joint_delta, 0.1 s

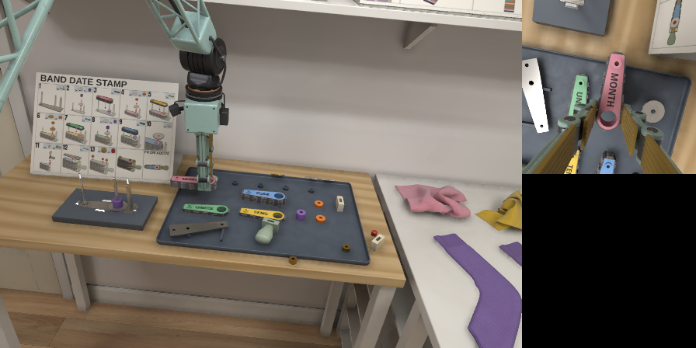R joints 16 39 99 -1 41 72, 794 -229 74, 1 -1 -100, 100 5 1, 41. Torso joints 23. Base. Camera -104 -395 644, 86 1 -52, 6 -100 8

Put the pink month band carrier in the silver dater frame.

R476469527509512523489 B500500500
